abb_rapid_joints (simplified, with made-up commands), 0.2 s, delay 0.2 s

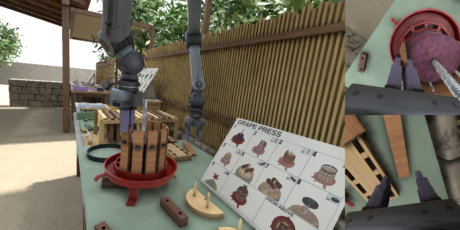R joints -16 43 -80 71 10 -26 -16, -54 -314 87, 0 1 -100, -100 -8 0, 53. L joints 47 16 -109 83 -52 -37 -69, 276 56 227, 0 0 -100, -64 -77 0, 11. Torso joints 787. Base. Camera 228 695 396, -15 -97 -18, -99 14 9
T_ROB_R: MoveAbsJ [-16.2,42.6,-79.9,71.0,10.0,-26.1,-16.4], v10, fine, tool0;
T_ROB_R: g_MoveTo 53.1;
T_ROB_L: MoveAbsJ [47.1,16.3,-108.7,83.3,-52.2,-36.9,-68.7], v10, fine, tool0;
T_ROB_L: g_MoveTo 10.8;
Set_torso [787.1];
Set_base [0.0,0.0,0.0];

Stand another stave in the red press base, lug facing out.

T_ROB_L: MoveAbsJ [46.5,15.7,-109.3,81.3,-50.4,-36.4,-70.2], v40, fine, tool0;
T_ROB_L: g_MoveTo 0.0;
